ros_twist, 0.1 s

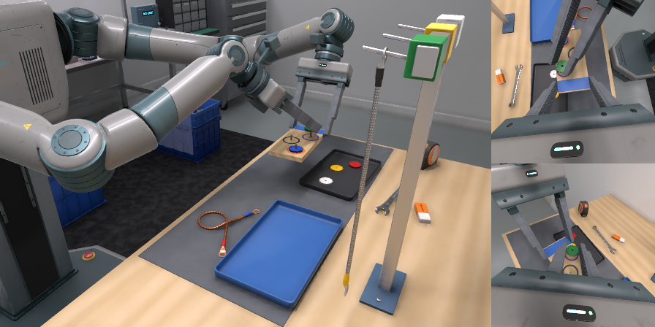R 737 295 139, 55 55 -63, 70 -71 0, 31. L 720 339 109, -1 -51 -86, -100 1 0, 79. Camera 1003 -524 492, -42 77 -48, 88 47 0

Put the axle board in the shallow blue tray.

right_twist: {linear: {x: -0.003, y: -0.003, z: -0.015}, angular: {x: 0.00, y: 0.00, z: 0.00}}
right_gripper: {position: 0.001}
left_twist: {linear: {x: 0.000, y: 0.000, z: 0.000}, angular: {x: 0.00, y: 0.00, z: 0.00}}
left_gripper: {position: 0.069}
